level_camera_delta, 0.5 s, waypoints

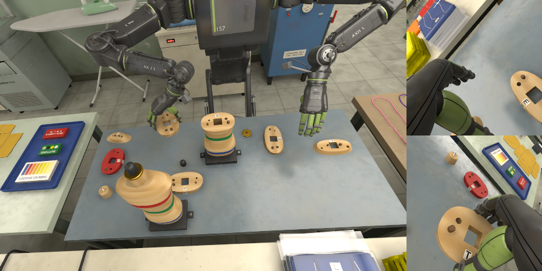R -211 587 534, -2 100 0, -95 -2 -30, 85, tips 15 -3 125, 21 97 125, 4 97 126, -13 96 121, -28 94 107. L 296 593 501, 1 100 0, 25 0 97, 96, tips 15 10 124, 21 -101 126, 3 -104 125, -13 -105 122, -28 -103 103. Base. Camera 738, -9 78 61, 99 11 0

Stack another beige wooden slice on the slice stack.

R512397495501443500485t500538499i499478501m500491500r500494501l500500501 L500500500500500500499t500500500i500498499m500500500r500500500l500500500 B500499500
